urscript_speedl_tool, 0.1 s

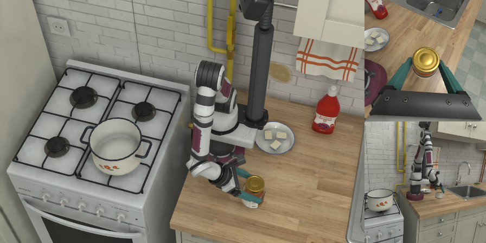R 174 1550 920, 69 71 10, 14 0 -99, 69. Camera 1670, -2 79 61, 100 3 0

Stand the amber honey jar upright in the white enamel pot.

speedl(in_tool([0.066, -0.018, -0.226, -0.13, -0.02, 0.12]), a=5)
rq_move(67)
